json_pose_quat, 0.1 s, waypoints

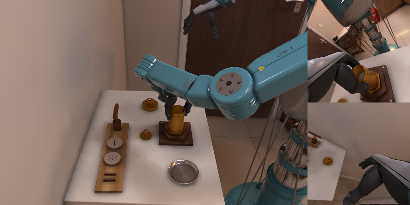R 468 -67 290, 0 0 -100, 100 0 0, 96, tips 15 -13 123, 21 106 124, 4 106 125. L 443 201 97, 0 -1 -100, 56 83 -1, 46, tips 15 -15 124, 24 -76 125, 6 -76 125. Base. Camera 208 888 657, 35 -74 -58, -90 -44 1
{"right": {"position": [0.468, -0.067, 0.290], "rotation": [0.001, 0.707, 0.707, 0.000], "gripper": 0.096, "thumb": [0.015, -0.013, 0.123], "index": [0.021, 0.106, 0.124], "middle": [0.004, 0.106, 0.125]}, "left": {"position": [0.443, 0.201, 0.097], "rotation": [0.002, 0.294, 0.956, -0.004], "gripper": 0.046, "thumb": [0.015, -0.015, 0.124], "index": [0.024, -0.076, 0.125], "middle": [0.006, -0.076, 0.125]}, "base": [0.000, 0.000, 0.000]}

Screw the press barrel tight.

{"right": {"rotation": [0.000, 0.707, 0.707, 0.000], "thumb": [0.015, -0.012, 0.123]}, "left": {"position": [0.444, 0.201, 0.097], "rotation": [-0.001, 0.546, 0.838, 0.001], "gripper": 0.032, "thumb": [0.016, -0.041, 0.119], "index": [0.022, -0.061, 0.122], "middle": [0.006, -0.061, 0.121]}}
